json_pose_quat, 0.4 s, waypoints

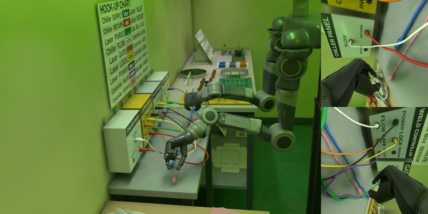R 512 -200 83, 6 -71 -71, 100 2 6, 8, tips 15 30 124, 15 64 126, 6 43 74, -10 40 66, -21 39 60. L 513 374 68, 6 71 -70, -100 3 -6, 9, tips 15 -30 124, 15 -63 126, 6 -44 74, -10 -40 66, -21 -39 59. Base. Camera 266 1499 730, 23 -91 -34, -97 -21 -8
{"right": {"position": [0.512, -0.200, 0.083], "rotation": [0.293, 0.656, 0.650, -0.248], "gripper": 0.008, "thumb": [0.015, 0.030, 0.124], "index": [0.015, 0.064, 0.126], "middle": [0.006, 0.043, 0.074], "ring": [-0.010, 0.040, 0.066], "little": [-0.021, 0.039, 0.060]}, "left": {"position": [0.513, 0.374, 0.068], "rotation": [0.293, -0.651, 0.655, 0.249], "gripper": 0.009, "thumb": [0.015, -0.030, 0.124], "index": [0.015, -0.063, 0.126], "middle": [0.006, -0.044, 0.074], "ring": [-0.010, -0.040, 0.066], "little": [-0.021, -0.039, 0.059]}, "base": [0.000, 0.000, 0.000]}

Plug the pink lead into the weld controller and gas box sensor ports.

{"right": {"position": [0.513, -0.200, 0.072], "rotation": [0.290, 0.661, 0.645, -0.251], "index": [0.016, 0.063, 0.126], "ring": [-0.010, 0.040, 0.065]}, "left": {"position": [0.515, 0.373, 0.052], "rotation": [0.289, -0.659, 0.646, 0.253], "gripper": 0.008, "thumb": [0.016, -0.030, 0.124], "ring": [-0.010, -0.040, 0.065], "little": [-0.022, -0.039, 0.059]}}
